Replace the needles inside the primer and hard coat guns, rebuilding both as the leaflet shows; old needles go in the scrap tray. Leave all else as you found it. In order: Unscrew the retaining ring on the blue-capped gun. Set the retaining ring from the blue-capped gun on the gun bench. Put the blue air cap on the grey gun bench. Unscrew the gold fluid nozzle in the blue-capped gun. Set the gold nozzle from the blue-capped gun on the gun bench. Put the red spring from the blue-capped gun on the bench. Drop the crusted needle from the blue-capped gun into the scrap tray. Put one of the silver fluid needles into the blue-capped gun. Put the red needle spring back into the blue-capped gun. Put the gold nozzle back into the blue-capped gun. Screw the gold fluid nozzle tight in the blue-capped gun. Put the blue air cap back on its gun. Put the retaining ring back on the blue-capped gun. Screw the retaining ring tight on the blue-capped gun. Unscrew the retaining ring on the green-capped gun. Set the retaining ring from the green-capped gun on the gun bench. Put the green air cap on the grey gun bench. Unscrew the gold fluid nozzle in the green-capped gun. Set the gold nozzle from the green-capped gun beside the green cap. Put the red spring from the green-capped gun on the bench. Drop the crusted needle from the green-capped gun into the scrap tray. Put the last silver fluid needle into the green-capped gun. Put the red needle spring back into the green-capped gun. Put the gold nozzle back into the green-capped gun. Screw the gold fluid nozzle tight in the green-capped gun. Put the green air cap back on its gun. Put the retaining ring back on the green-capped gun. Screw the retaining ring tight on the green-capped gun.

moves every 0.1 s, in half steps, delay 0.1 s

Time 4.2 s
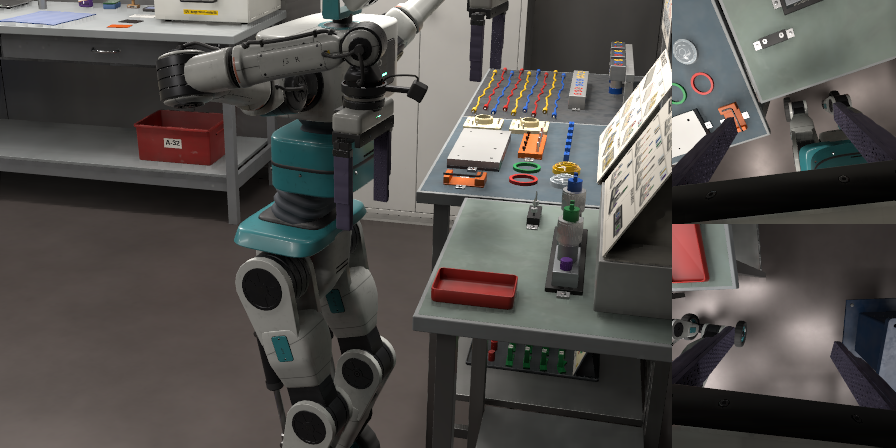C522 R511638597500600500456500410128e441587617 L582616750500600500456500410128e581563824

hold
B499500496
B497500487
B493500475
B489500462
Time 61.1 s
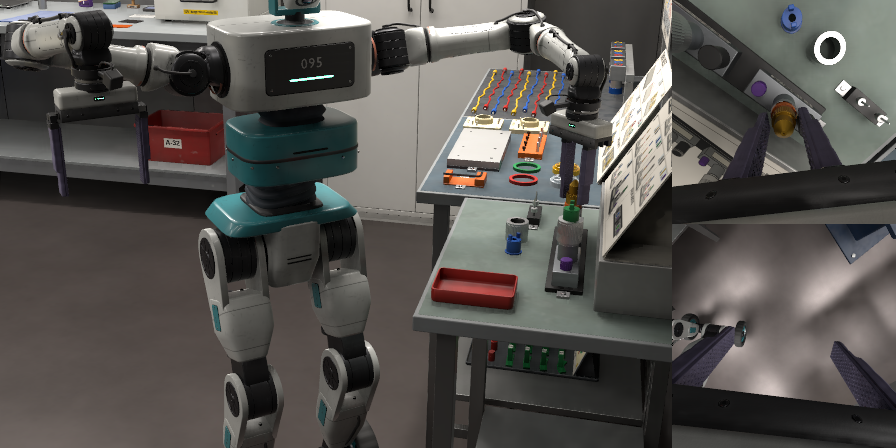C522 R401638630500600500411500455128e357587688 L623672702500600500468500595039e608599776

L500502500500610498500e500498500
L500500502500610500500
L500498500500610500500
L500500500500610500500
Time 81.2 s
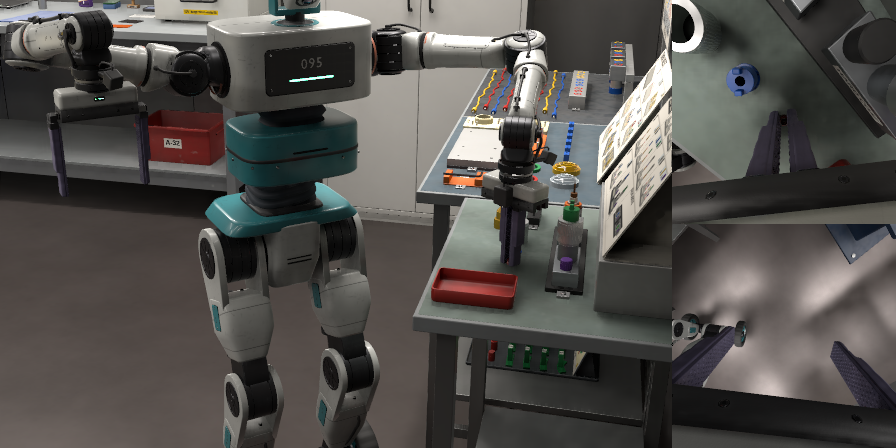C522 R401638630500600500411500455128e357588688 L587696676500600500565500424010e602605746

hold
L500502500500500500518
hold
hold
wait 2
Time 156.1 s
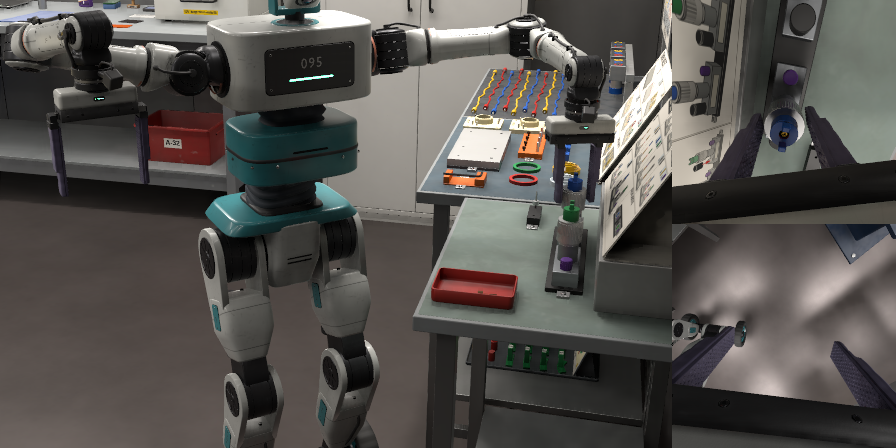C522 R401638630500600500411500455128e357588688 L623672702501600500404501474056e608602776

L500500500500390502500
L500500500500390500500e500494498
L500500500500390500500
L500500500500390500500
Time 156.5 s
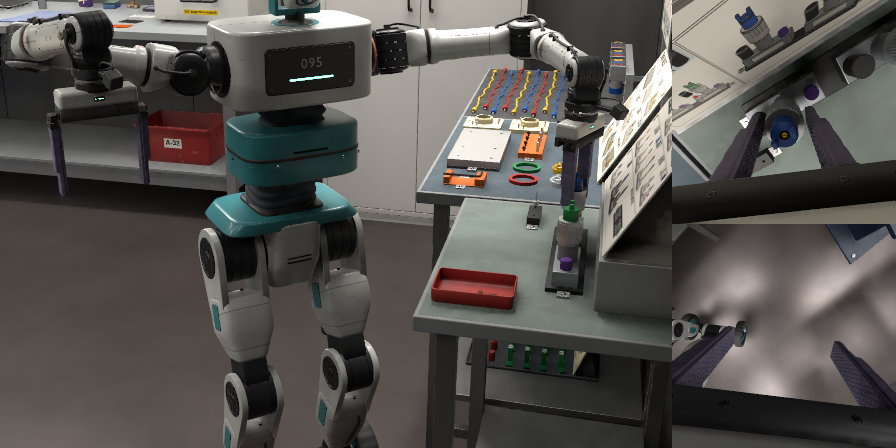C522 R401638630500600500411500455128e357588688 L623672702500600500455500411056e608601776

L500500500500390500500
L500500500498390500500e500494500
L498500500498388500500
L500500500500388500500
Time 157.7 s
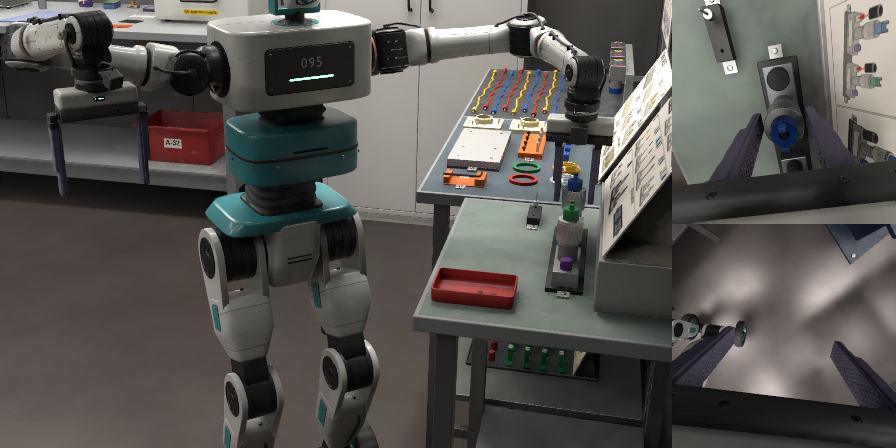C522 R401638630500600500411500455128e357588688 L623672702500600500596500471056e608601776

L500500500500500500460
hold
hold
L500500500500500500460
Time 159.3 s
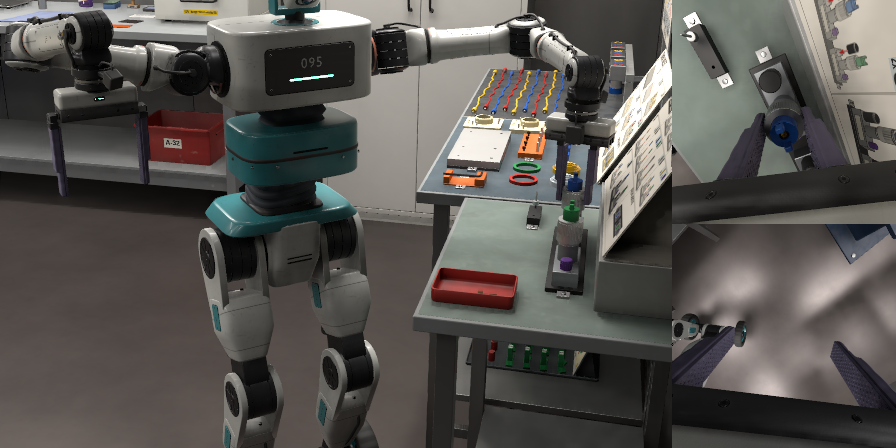C522 R401638630500600500411500455128e357588688 L623672702500600500574500433046e608602776

L500500500500610500500
L500500500500610500500
L500500500500610500500
L500500500500610500500e500498500
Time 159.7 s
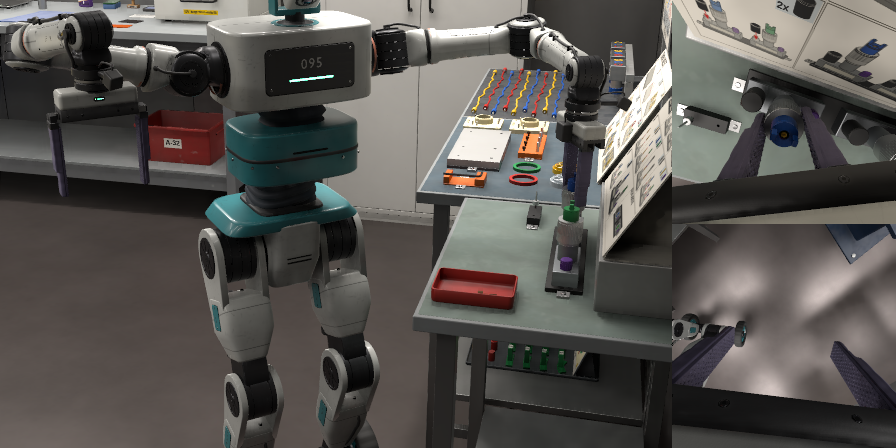C522 R401638630500600500411500455128e357588688 L623672702500600500500500400046e608602776

L500500500500610500500
L500500500500612500500
L500500500500612500500
L500500500500610500500e499498504
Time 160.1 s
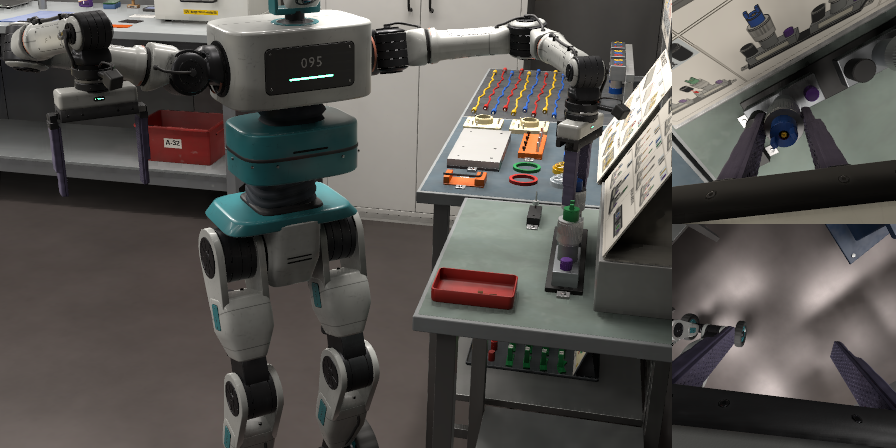C522 R401638630500600500411500455128e357588688 L623672702500600500426500433046e608602776

L500500500500610500500
L500500500500610500500
L500500500500610500500
L500500500500610500500e499498504
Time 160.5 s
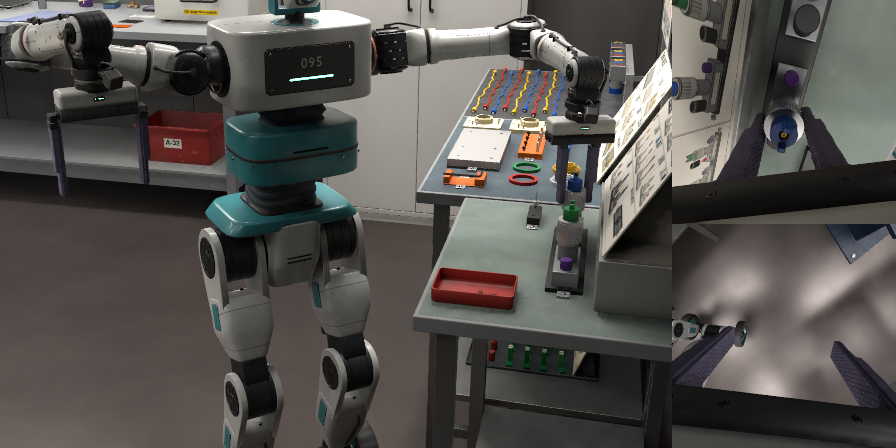C522 R401638630500600500411500455128e357588688 L623672702500600500400500510046e608603776

L500500500500612500500
L500500500500612500500
L500500500500610500500
L500500500500610500500e499498504
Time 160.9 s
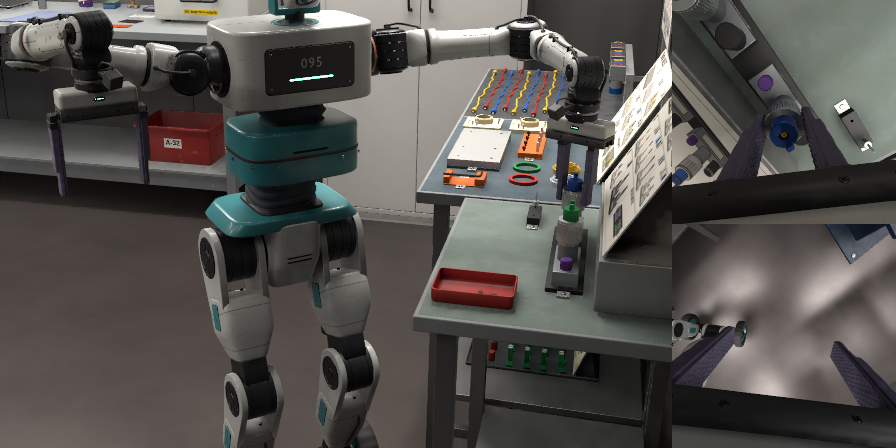C522 R401638630500600500411500455128e357588688 L623673702500600500441500581046e608603776

L500500500500610500500
L500500500500610500500
L500500500500610500500
L500500500500612500500e500498500
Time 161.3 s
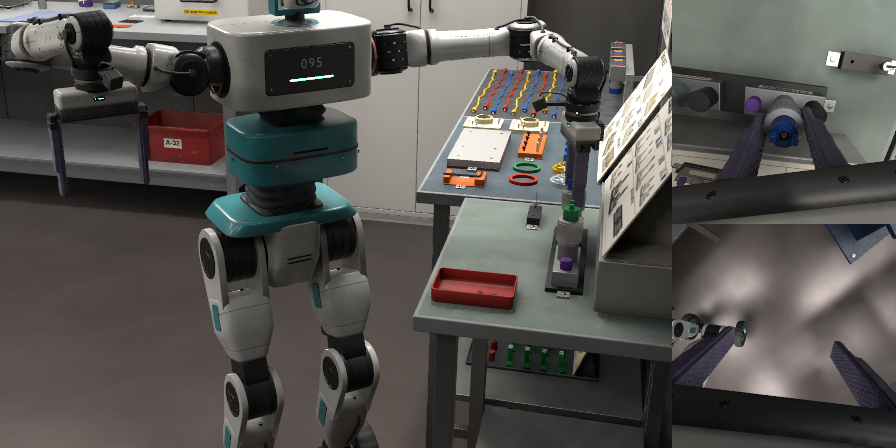C522 R401638630500600500411500455128e357588688 L623673702500600500520500598046e608603776

L500500500500612500500
L500500500500602500510
L500500500500564500500
hold
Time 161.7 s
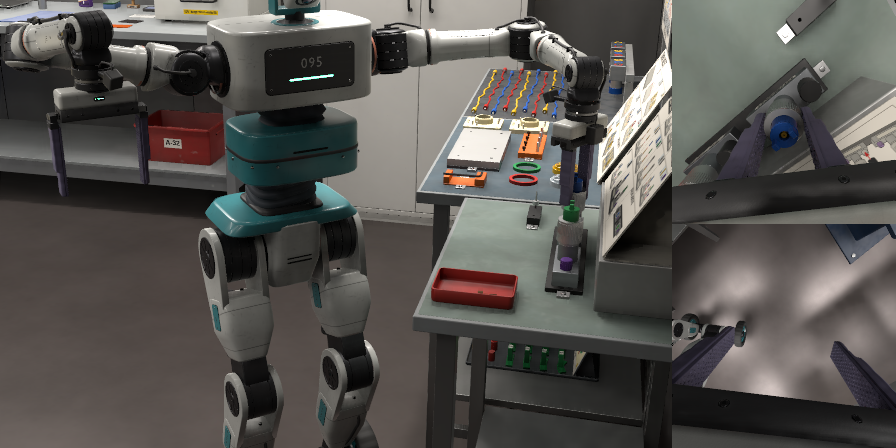C522 R401638630500600500411500455128e357588688 L623673702500600500582500557046e608603776

hold
L500500500500492500500
L500500500500454500500e500494498
L500500500500412500500
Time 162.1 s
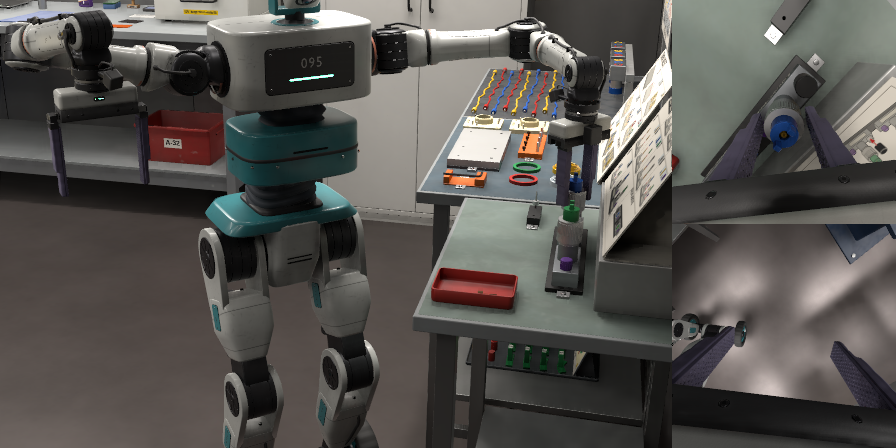C522 R401638630500600500411500455128e357588688 L623673702500600500581500558056e608603776

L500500500500392500500
L500502502500390500500
L502500500500390500500e499492502
L500498500500390500500
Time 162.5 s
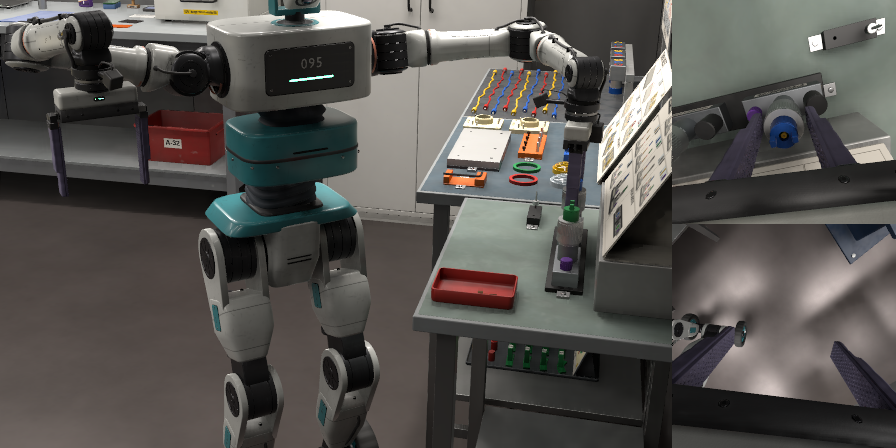C522 R401638630500600500411500455128e357588688 L623673703500600500515500599056e608603776

L500498500500390500500
L500502500500390500500
L500502500500390500500
L500500500500388500500e500492498
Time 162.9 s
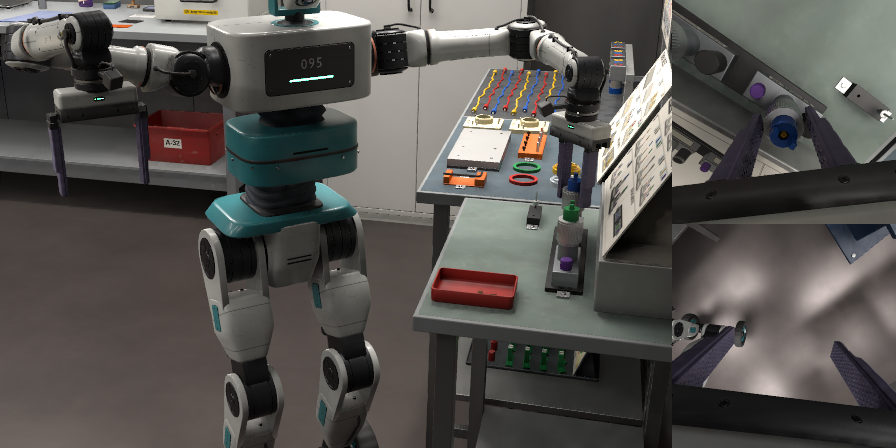C522 R401638630500600500411500455128e357588688 L623673702500600500437500578056e608603776

L500500500500388500500
L500498500500390500500
L500500500500390500500
L500500500500390500500
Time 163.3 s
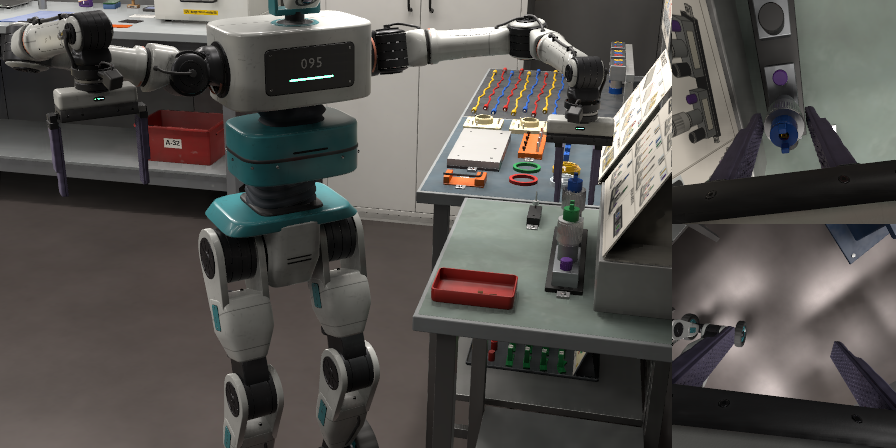C522 R401638630500600500411500455128e357588688 L623673702500600500400500505056e608602776

L500500500500390500500e500494498
L500500500498390500500
L500500500498390500500
L500500500500390502500
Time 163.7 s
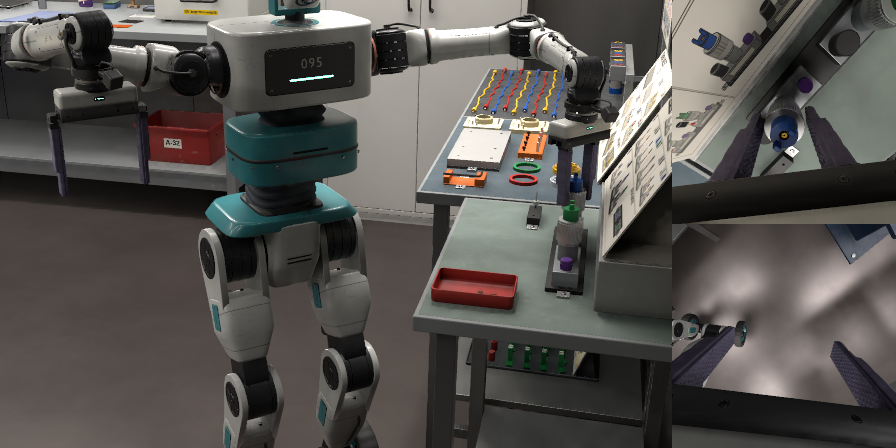C522 R401638630500600500411500455128e357588688 L623673702501600500429500429056e608602776

L500500500500390502500e500496498
L500500500500390500500
L498500500500390500500
L500500500500390500500
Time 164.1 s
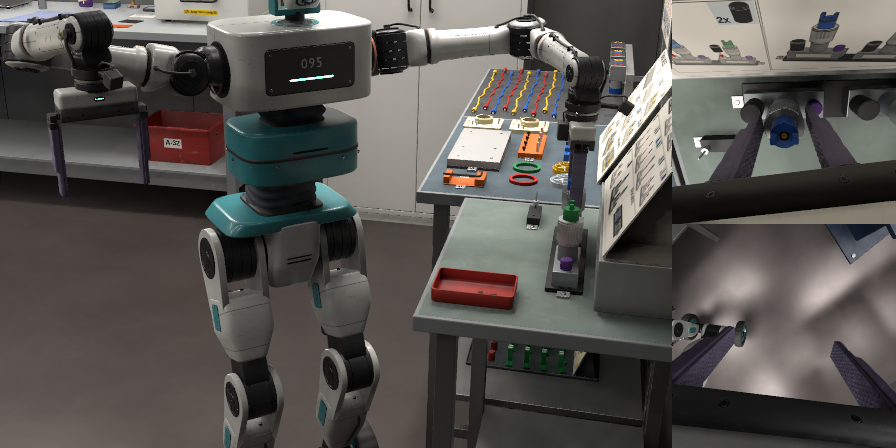C522 R401638630500600500411500455128e357588688 L623673702500600500505500400056e608602776

L500500500500388500500e500492498
L500500500500388500500
L500500500498390500500
L500502500500398500500
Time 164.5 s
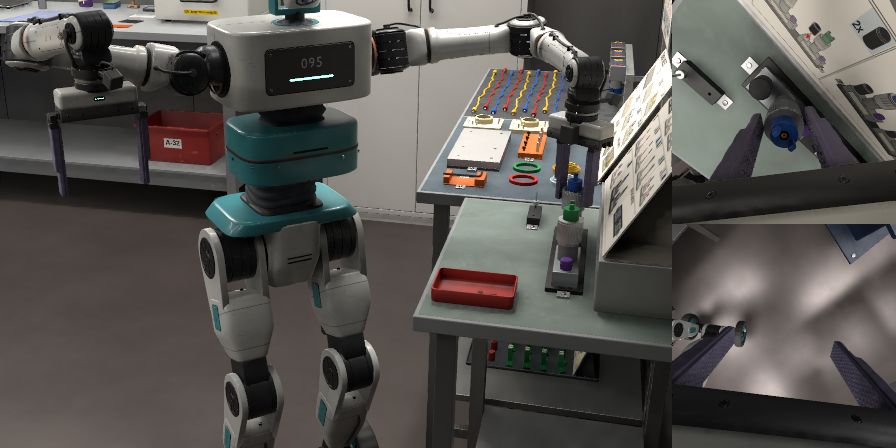C522 R401638630500600500411500455128e357588688 L623673702500600500578500437056e608601776

L500500500500436500500
hold
hold
L500500500500500500460
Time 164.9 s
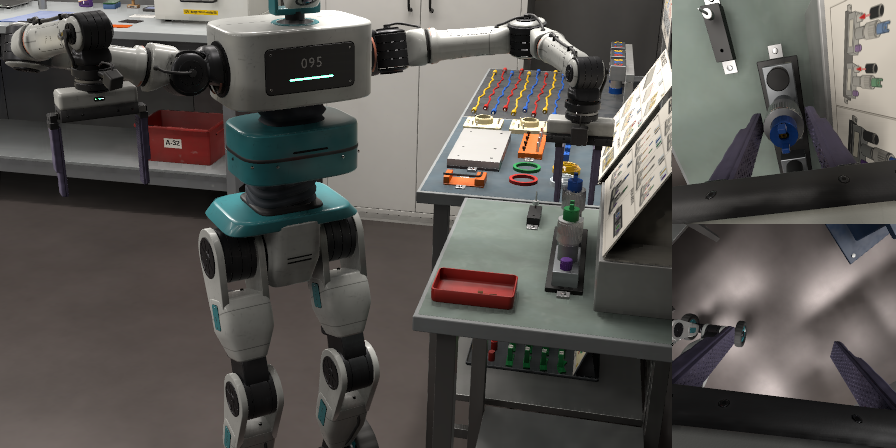C522 R401638630500600500411500455128e357588688 L623673702500600500596500471056e608601776

L500500500500500500460
L500500500500500500460
L500500500500500500460
L500500500500500500490
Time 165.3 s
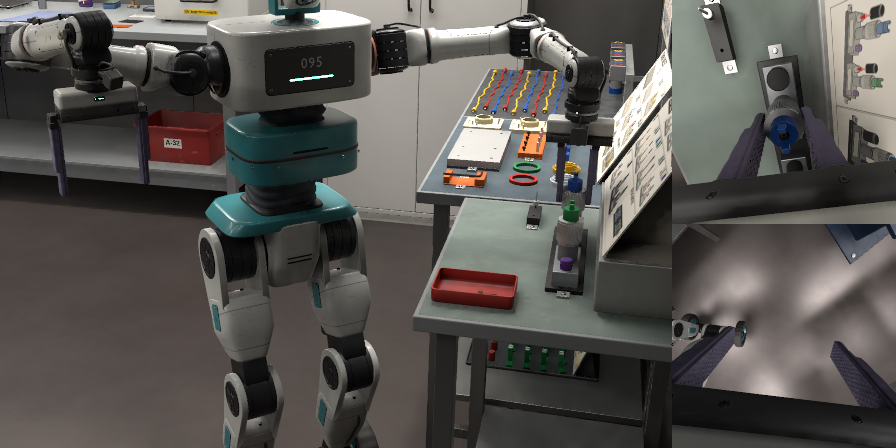C522 R401638630500600500411500455128e357588688 L623673702500600500596500471046e608601776

L500500500500500500490
L500500500500500500490
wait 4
L500500500500546500500
L500500500500594500500e500494498
L500500500500610500500
L500500500500610500500
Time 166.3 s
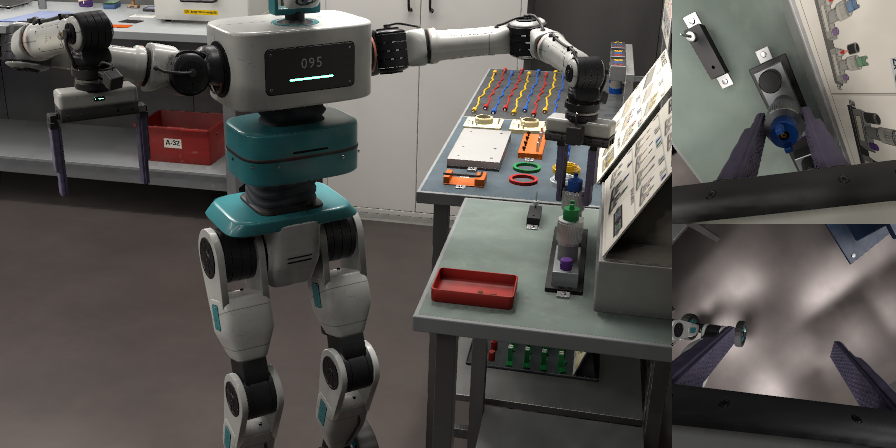C522 R401638630500600500411500455128e357588688 L623673702500600500574500433046e608601776

L500500500500610500500
L500500500500610500500
L500500500500610500500e500500500
L500500500500610500500
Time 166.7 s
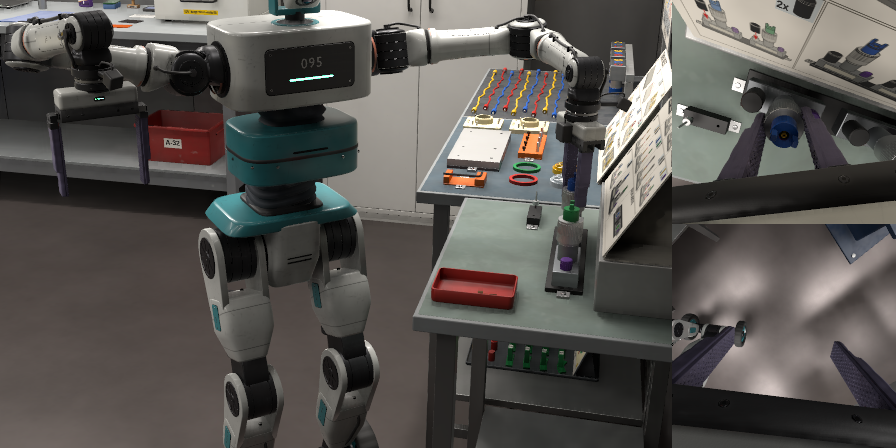C522 R401638630500600500411500455128e357588688 L623673702500600500500500400046e608602776

L500500500500610500500
L500500500500612500500e499498504
L500500500500612500500
L500500500500610500500
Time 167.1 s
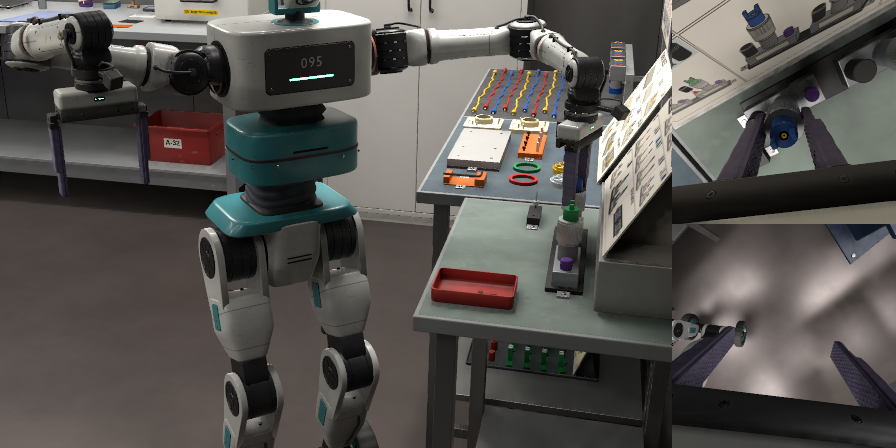C522 R401638630500600500411500455128e357588688 L623673702500600500426500433046e608602776

L500500500500610500500
L500500500500610500500e499498504
L500500500500610500500
L500500500500610500500
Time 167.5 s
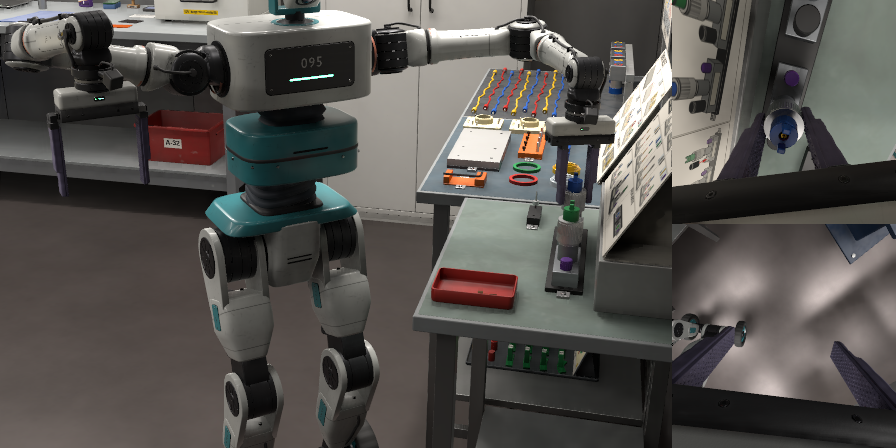C522 R401638630500600500411500455128e357588688 L623673702500600500400500510046e608602776

L500500500500612500500
L500500500500612500500e499498504
L500500500500610500500
L500500500500610500500
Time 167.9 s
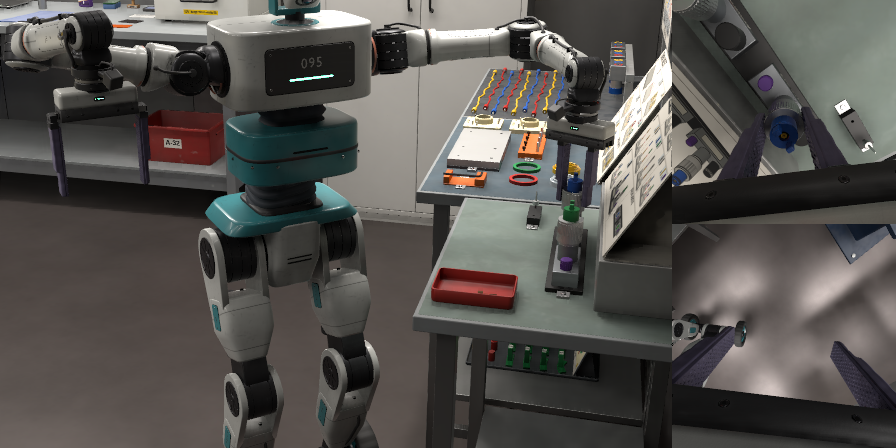C522 R401638630500600500411500455128e357588688 L623673702500600500441500581046e608603776

L500500500500610500500
L500500500500610500500e499496504
L500500500500610500500
L500500500500612500500
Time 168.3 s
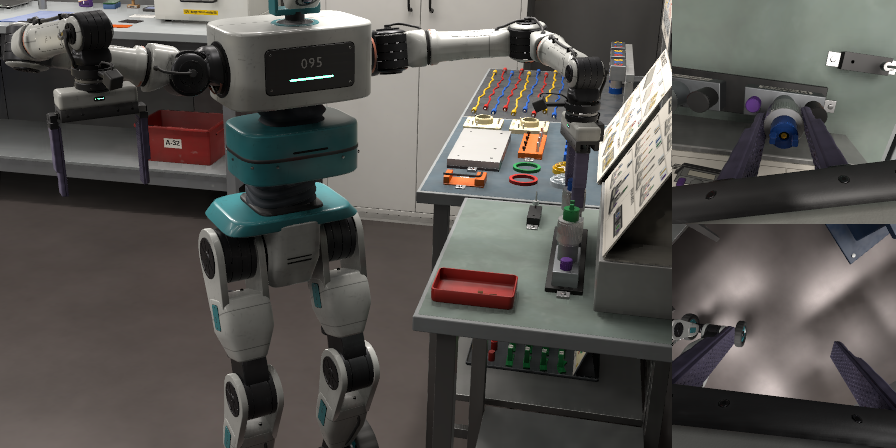C522 R401638630500600500411500455128e357588688 L623673702500600500520500598046e608603776

L500500500500612500500
L500500500500602500510e500500500
L500500500500564500500
hold
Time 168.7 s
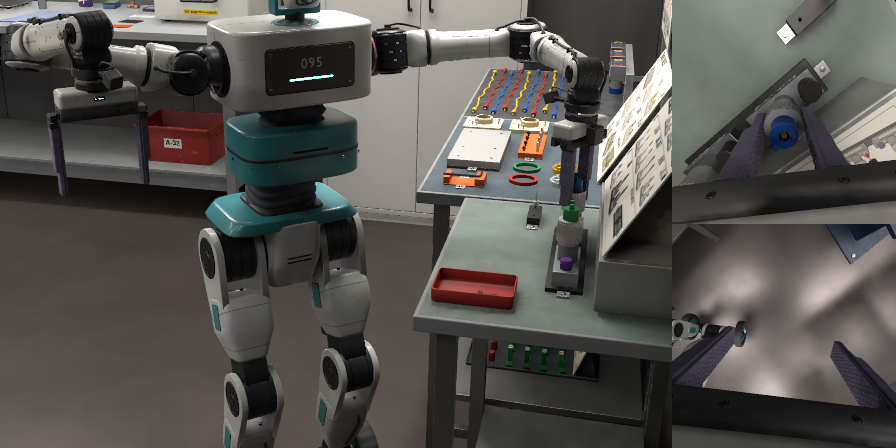C522 R401638630500600500411500455128e357588688 L623673702500600500582500557046e608603776

hold
L500500500500500500500
hold
L500500500500492500500
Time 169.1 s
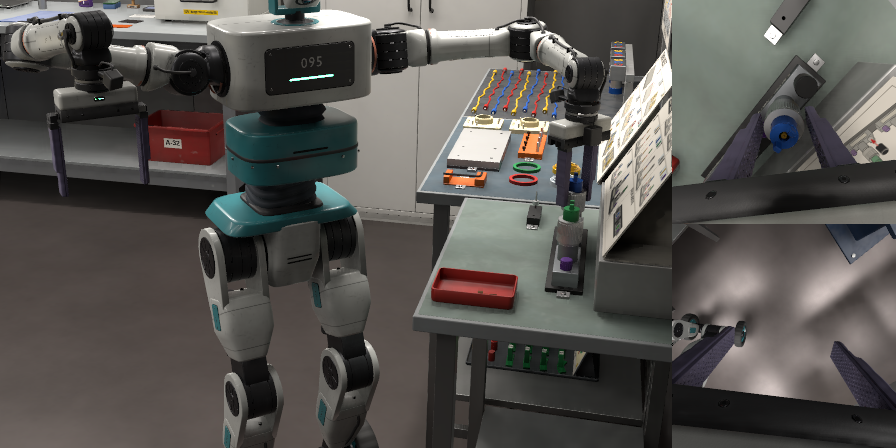C522 R401638630500600500411500455128e357588688 L623673702500600500585500553056e608603776

L500500500500454500500
L500500500500412500500
L500500500500392500500e500494498
L500500500500390500500
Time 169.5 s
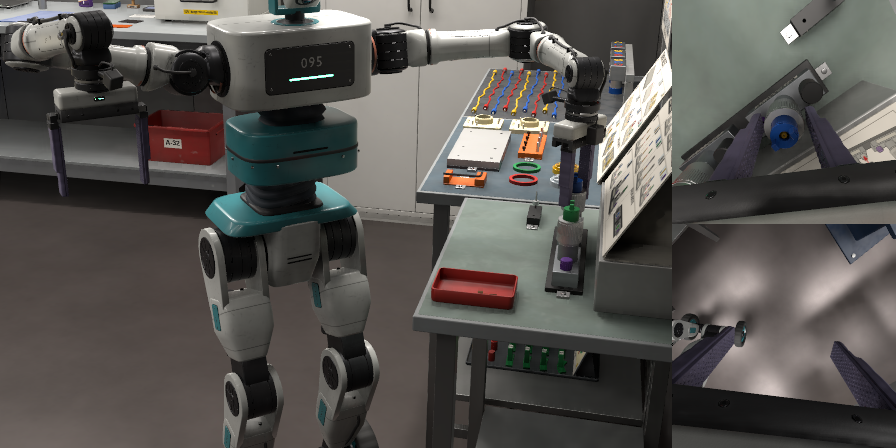C522 R401638630500600500411500455128e357588688 L623673702500600500554500584056e608603776

L502500500500390500500
L500502502500390500500
L500500502500390500500e500496500
L500498500500390500500
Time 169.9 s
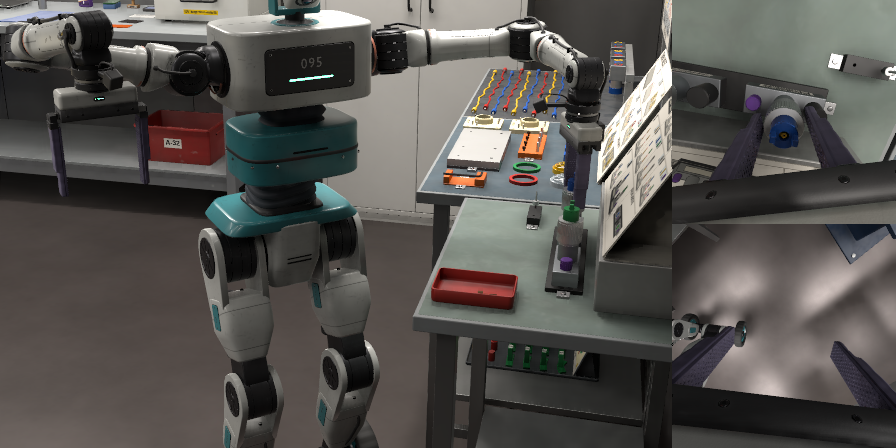C522 R401638630500600500411500455128e357588688 L623673703500600500474500596056e608603776

L500498498500388500500
L500502500500388500500
L500502500500390500500e500494498
L500500500500390500500
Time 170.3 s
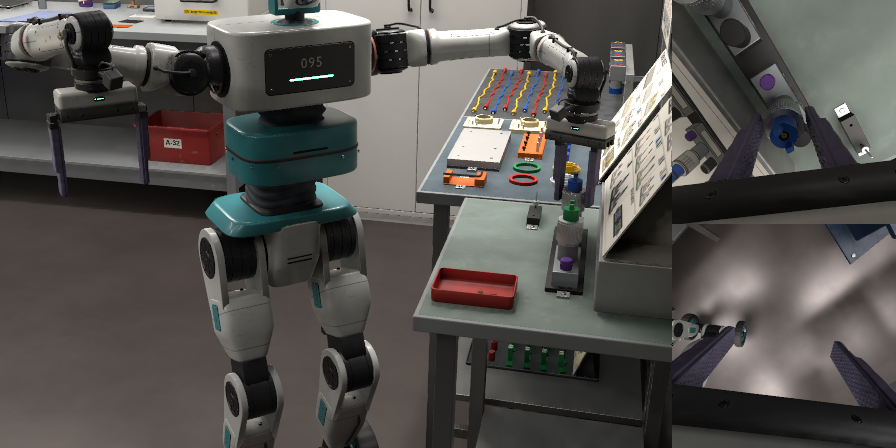C522 R401638630500600500411500455128e357588688 L623673703500600500411500545056e608602776

L500498500500390500500
L500500500500390502500
L500500500500390502500e500496498
L500500500500390500500
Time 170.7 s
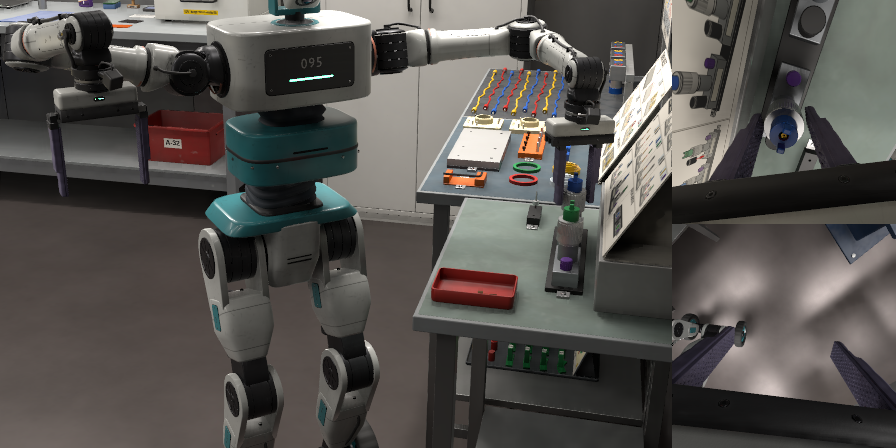C522 R401638630500600500411500455128e357588688 L623673702500600500407500464056e608602776

L500500500500390500500
L500500500500390500500
L500500500500390500500e499492502
L500500500500390500500
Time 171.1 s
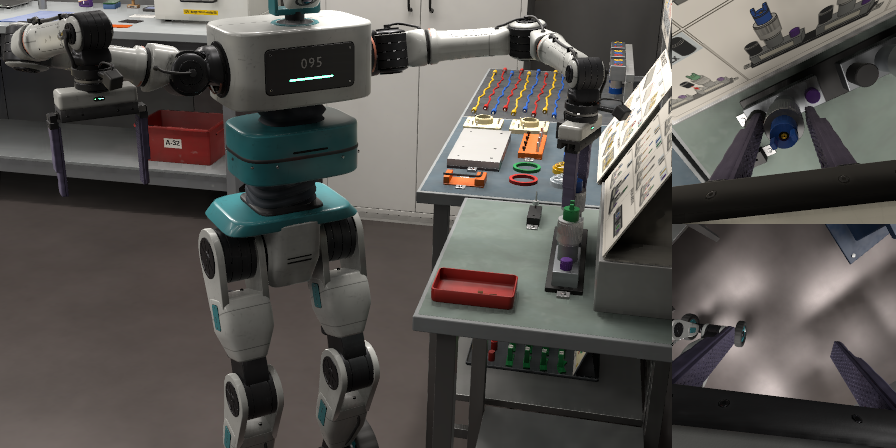C522 R401638630500600500411500455128e357588688 L623673702500600500464500407056e608602776

L500500500500388500500
L500500500500388500500
L500500500498390500500
L500500500498390500500e500492500
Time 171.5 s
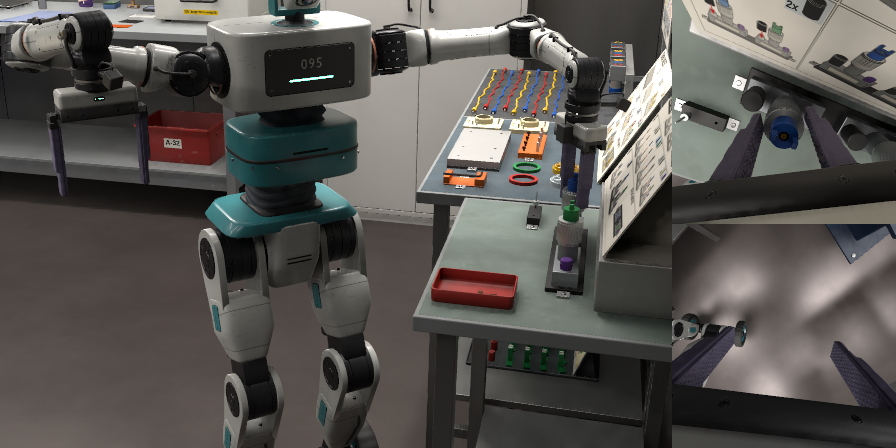C522 R401638630500600500411500455128e357588688 L623673702500600500546500411056e608602776

L500500500500390500500
L500498500500398500500
L499502502500436500500
hold
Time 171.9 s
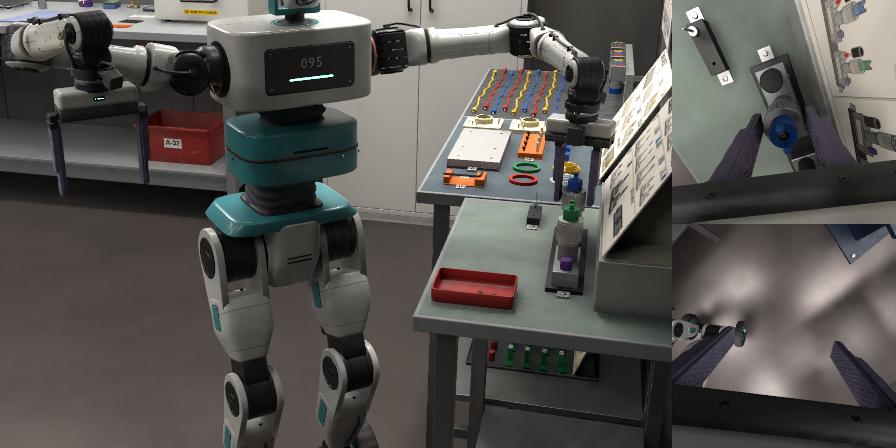C522 R401638630500600500411500455128e357588688 L623673703500600500595500468056e608601776

hold
L501500498500500500460
L501500498500500500460
L500500500500500500460
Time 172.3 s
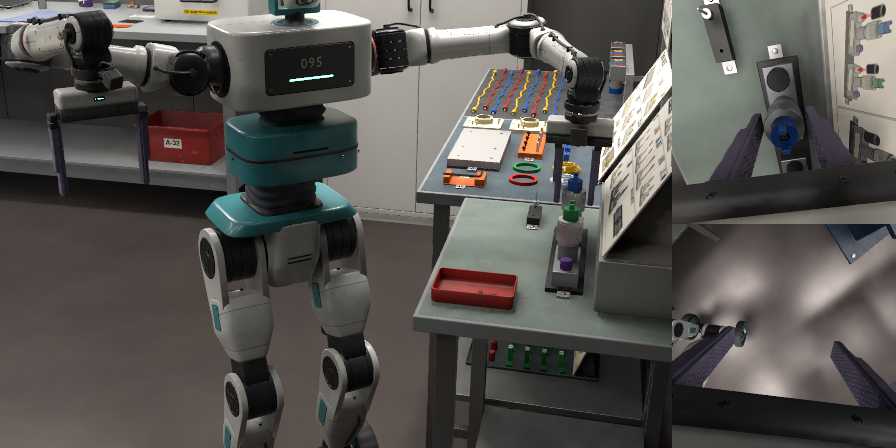C522 R401638630500600500411500455128e357588688 L623673702500600500596500472056e608601776

hold
L500498500500500500460
L500498500500500500490
L500498500500500500490
L500498500500500500490
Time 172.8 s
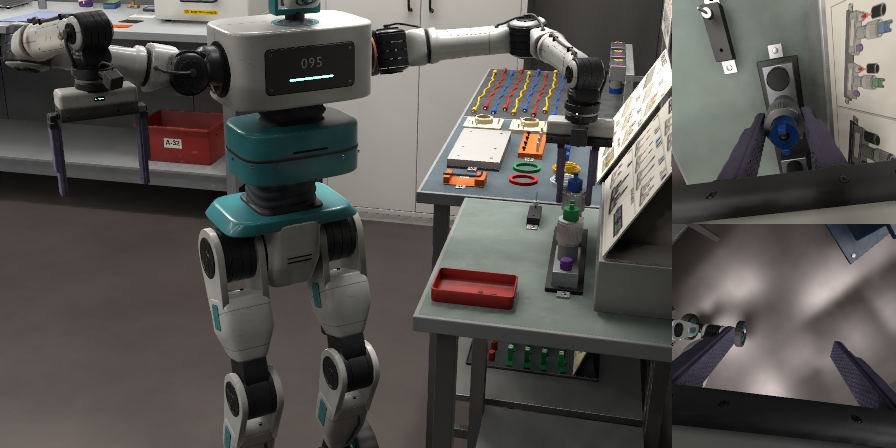C522 R401638630500600500411500455128e357588688 L623673702500600500596500471046e608601776

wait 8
L500498502500544500500
L500498502500586500500
L500498502500600500500e500498500
L500498500500602500500
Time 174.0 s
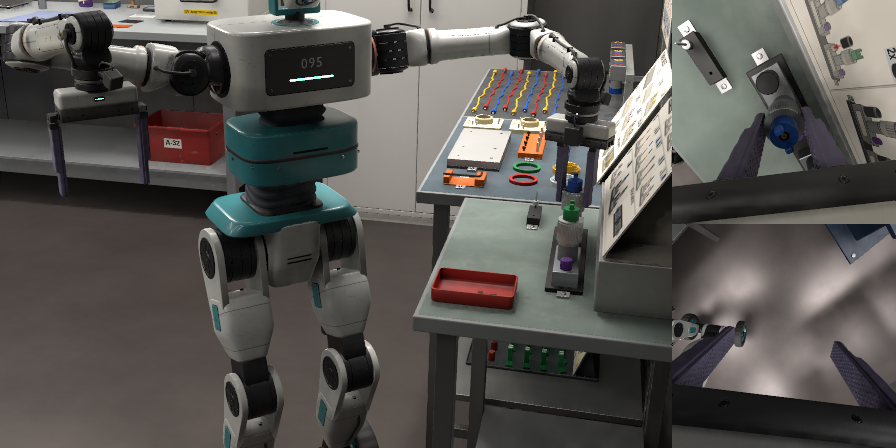C522 R401638630500600500411500455128e357588688 L623673702500600500570500428046e608601776

L500498500500604500500
L500498500500602500500
L500498502500602500500e499496504
L500498502500604500500
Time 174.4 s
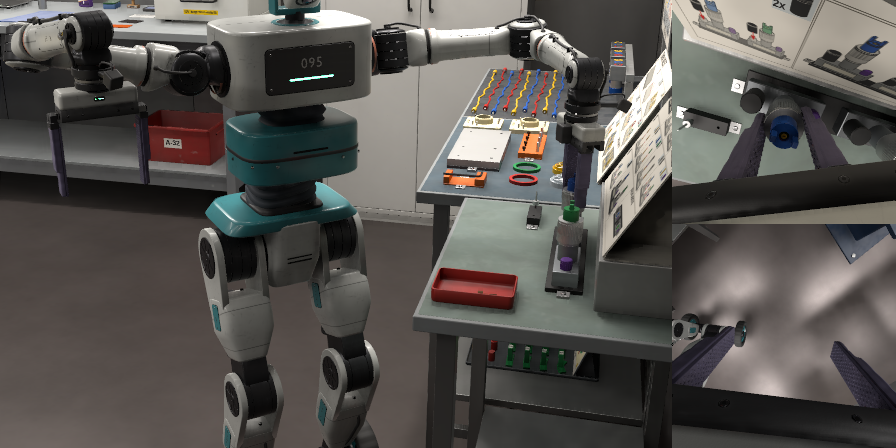C522 R401638630500600500411500455128e357588688 L623673702500600500499500400046e608602776

L500498502500604500500
L500498500500602500500
L500498500500602500500
L500498502500602500500e500498500
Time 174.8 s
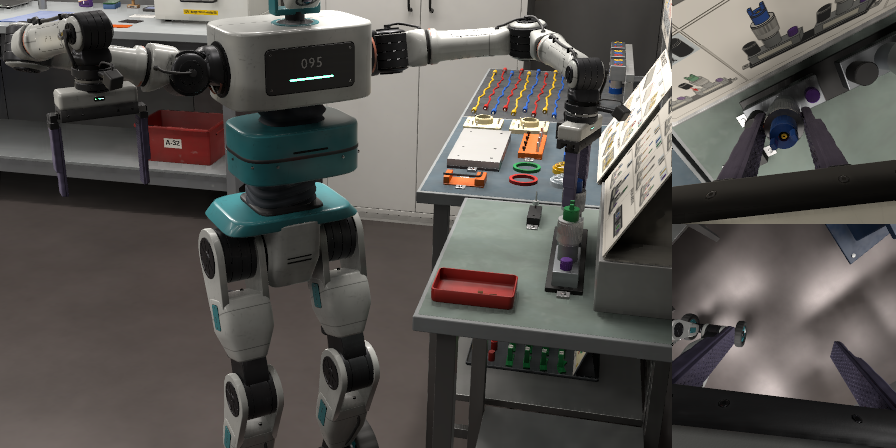C522 R401638630500600500411500455128e357588688 L623673702500600500429500429046e608603776

L500498502500602500500
L500498502500602500500
L500498500500604500500e500496498
L500498500500598500500
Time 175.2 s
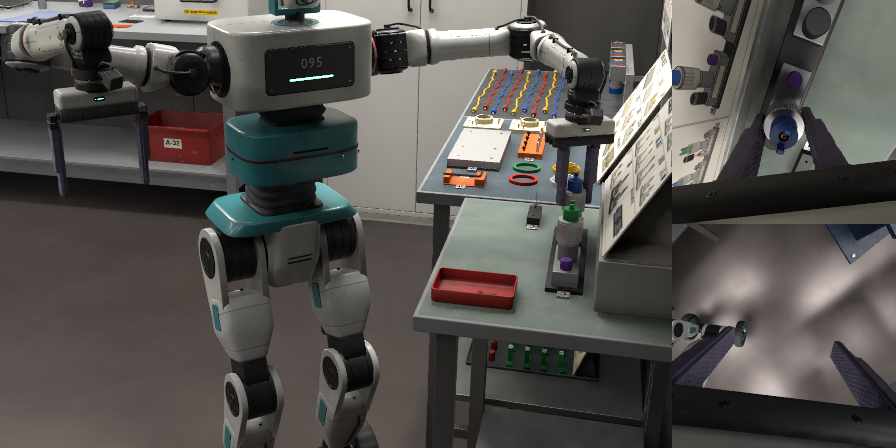C522 R401638630500600500411500455128e357588688 L623673702500600500400500498046e608602776

L500498502500562500500
L500498500
hold
L500498500500506500500
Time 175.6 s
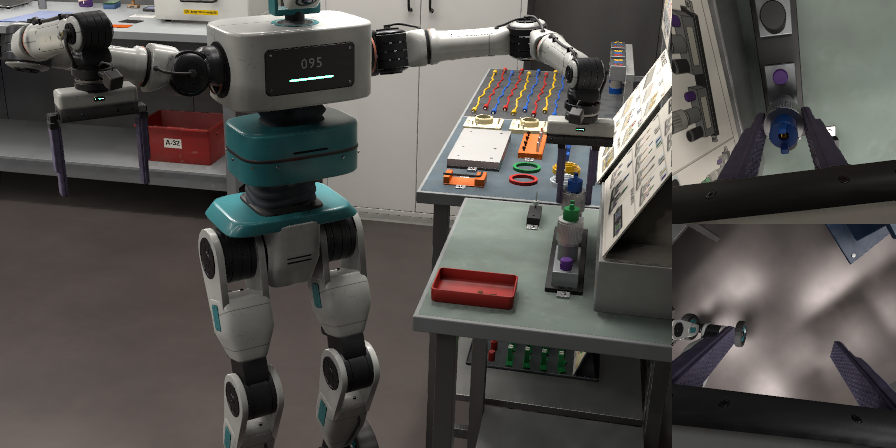C522 R401638630500600500411500455128e357588688 L623673703500600500403500523045e608602776

L500498500500506500518
hold
hold
hold
hold
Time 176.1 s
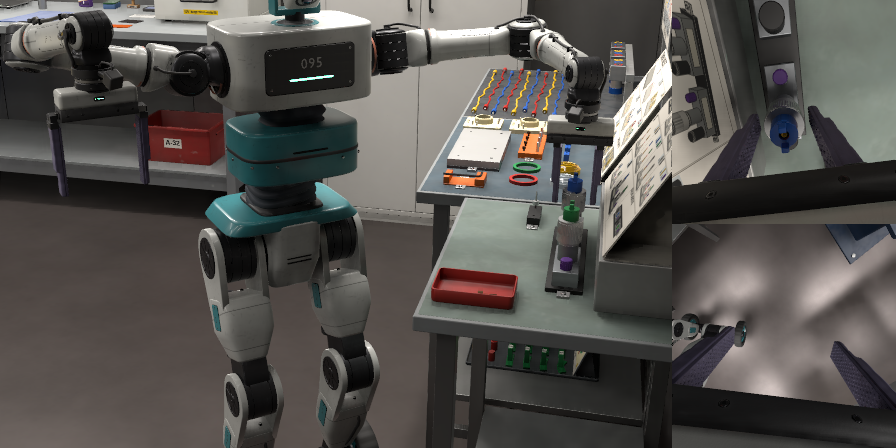C522 R401638630500600500411500455128e357588688 L623673703500600500403500525063e608602776

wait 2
L500502500
hold
L500502500
hold
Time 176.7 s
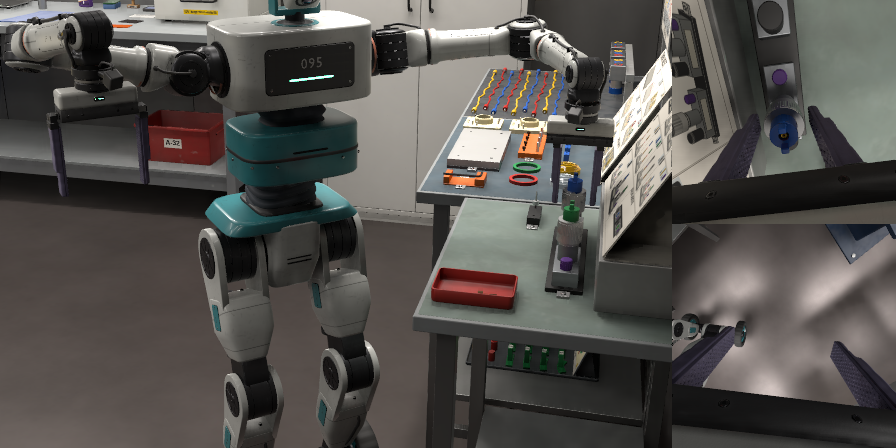C522 R401638630500600500411500455128e357588688 L623673703500600500403500525063e608602776

hold
hold
L500476500
L500448500
L500426500
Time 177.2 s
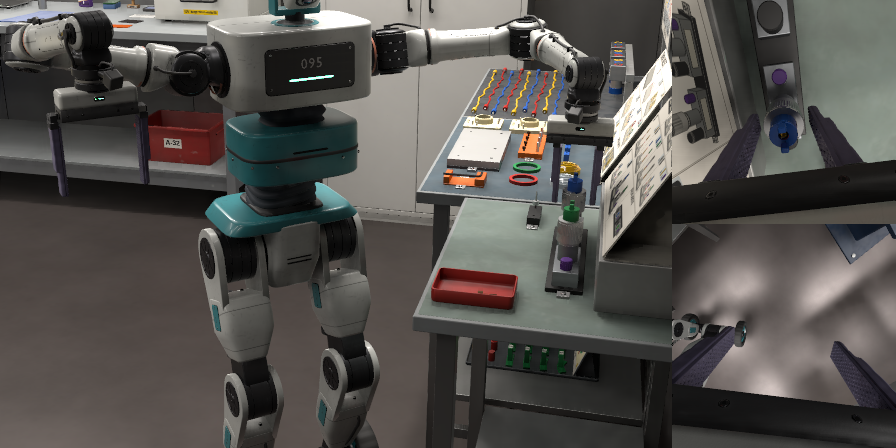C522 R401638630500600500411500455128e357588688 L623670703500600500403500525063e608601776

L499416496500502500500
L492428475500510500500
L485448448500518500500
L479472427502520500500e488474429
